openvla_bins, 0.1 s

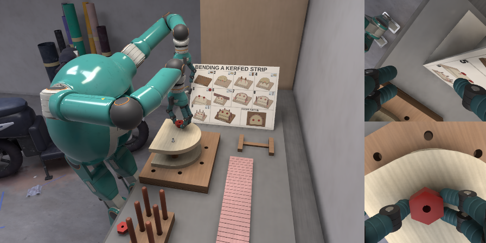R -12 4 1074, 6 84 53, 79 29 -55, 29, tips 0 -23 145, 12 24 146, -12 22 146. L 6 -197 1275, 6 84 54, 93 -24 28, 62, tips 0 40 146, 12 -39 147, -12 -39 147. Base. Camera 739, -6 -84 -53

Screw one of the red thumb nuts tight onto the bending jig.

128 128 128 130 156 145 29 128 128 128 128 128 128 128 128 128 128 128 128 128 128 128 125 128 128 128 128 128 128 128 128 128 128 128 128
